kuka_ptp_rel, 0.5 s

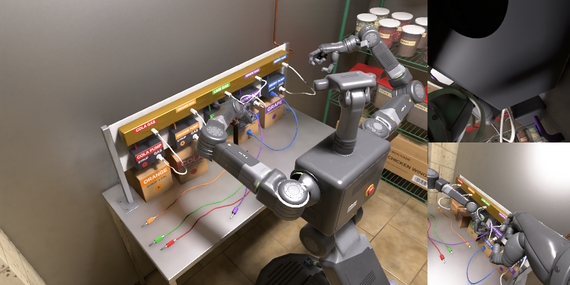R joints 109 87 -56 111 124 -74 8, 337 -312 455, 21 43 -88, 78 47 41, 18, tips 17 24 106, 17 70 107, 6 44 74, -10 40 66, -21 39 60. L joints 102 10 -109 71 132 -32 147, 574 -167 215, 25 -97 -5, 4 -4 100, 1, tips 16 -36 104, 18 -60 108, 7 -45 63, -10 -43 56, -22 -42 51. Torso joints 307. Base. Camera -347 760 1103, 61 -46 -64, -64 -77 -6

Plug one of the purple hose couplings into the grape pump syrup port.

R: PTP_REL {A1 -0.07, A2 0.02, A3 -0.06, A4 -0.08, A5 0.02, A6 0.04, A7 -0.13}
L: PTP_REL {A1 0.25, A2 0.90, A3 -0.25, A4 1.32, A5 -0.24, A6 0.39, A7 0.30}
L: GRIP(19.6)
L: SET_thumb({thumb_x -3.0, thumb_y 30.4, thumb_z 10.7})
L: SET_index({index_x -5.6, index_y -30.2, index_z 12.0})
L: SET_middle({middle_x -1.0, middle_y 1.0, middle_z 8.1})
L: SET_ring({ring_x 0.7, ring_y 1.2, ring_z 6.7})
L: SET_little({little_x 0.6, little_y 1.1, little_z 6.7})
